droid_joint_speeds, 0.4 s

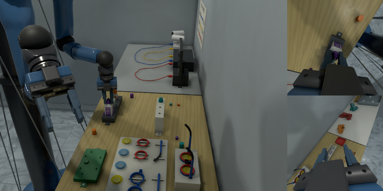R joints 52 3 142 -1 -91 0, 354 -572 444, 49 -65 -58, -80 -60 0, 54. L joints -35 -18 113 0 -95 -43, 277 74 108, 0 0 -100, -98 -20 0, 23. Torso joints 831. Base. Camera 575 -1009 766, -10 86 -49, 99 11 0

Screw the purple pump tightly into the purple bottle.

[0.00, 0.00, 0.00, 0.00, 0.00, 0.00, 0.43, 0.00, 0.00, 0.00, 0.00, 0.01, -2.09, 0.79, 0.000, 0.000, 0.000, 0.000]
